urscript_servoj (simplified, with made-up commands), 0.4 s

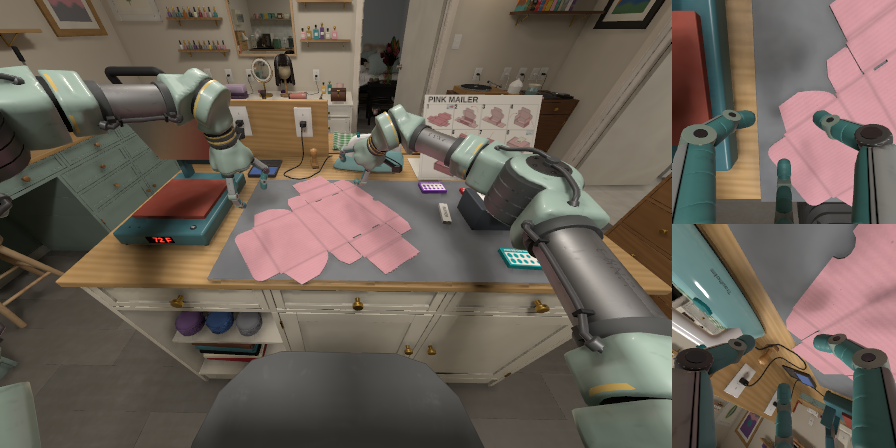R joints 95 15 -90 58 -120 61 82, 778 -52 969, 64 28 -72, -57 80 -20, 75, tips 0 -45 146, 40 23 146, -39 23 146. L joints -60 146 59 80 -97 86 -45, 618 251 977, 22 0 -98, 49 -87 11, 74, tips 0 45 147, 39 -22 147, -39 -22 147. Torso joints 264. Base. Head 1 41. Camera 112 2 1307, 75 1 -66, 2 -100 0
right: servoj([1.6649, 0.2702, -1.5736, 1.0197, -2.0959, 1.0693, 1.4352])
right: rq_move(121)
right: set_thumb([0.000, -0.045, 0.146])
right: set_index([0.040, 0.023, 0.146])
right: set_middle([-0.039, 0.023, 0.146])
left: servoj([-1.0499, 2.5521, 1.0352, 1.3927, -1.6900, 1.5004, -0.7939])
left: rq_move(122)
left: set_thumb([0.000, 0.045, 0.147])
left: set_index([0.039, -0.022, 0.147])
left: set_middle([-0.039, -0.022, 0.147])
set_torso([0.264])
set_base([0.000, 0.000, 0.0000])
set_head([0.0175, 0.7141])

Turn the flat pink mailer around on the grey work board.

right: servoj([1.6754, 0.2507, -1.5840, 1.0010, -2.3196, 1.2315, 1.5228])
right: set_thumb([0.000, -0.046, 0.146])
right: set_index([0.039, 0.023, 0.146])
left: servoj([-1.0507, 2.5519, 1.0351, 1.3936, -1.6904, 1.4994, -0.7927])
set_base([0.000, 0.000, 0.0003])
